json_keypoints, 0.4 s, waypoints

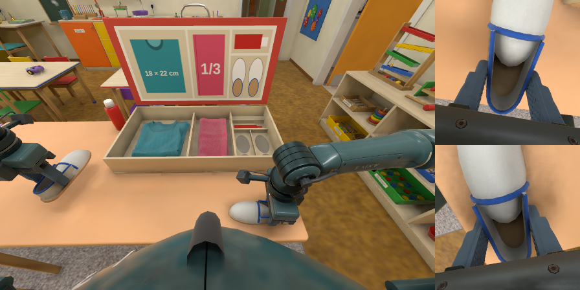R 274 -155 25, 0 -4 -100, 99 -13 1, 43. L 352 408 101, 7 -2 -100, -9 -100 1, 43. Base. Head -3 45. Camera 111 -4 449, 70 -4 -71, -5 -100 0
{"right": {"points": [273.5, -150.4, 144.9, 242.5, -151.1, 24.7, 305.4, -159.5, 25.3]}, "left": {"points": [343.7, 409.6, 220.5, 349.5, 376.0, 101.1, 355.0, 439.2, 100.4]}, "base": [0.0, 0.0, 0.000], "head": [-0.051, 0.787]}

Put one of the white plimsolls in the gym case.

{"right": {"points": [276.6, -147.6, 166.8, 249.5, -149.9, 46.9, 302.6, -157.0, 47.0]}, "left": {"points": [344.5, 409.2, 220.0, 350.2, 378.4, 100.7, 356.1, 436.1, 100.1]}, "base": [0.0, -0.2, 0.000], "head": [-0.049, 0.787]}
